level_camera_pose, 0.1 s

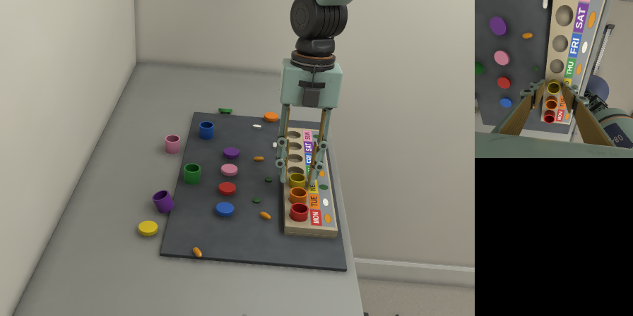R 181 699 1059, -1 99 -15, 100 0 -5, 50. Base. Camera 766, 4 54 84, 100 -7 0
R545675515499599485600500495050 B500500500

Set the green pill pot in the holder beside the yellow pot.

R544670515
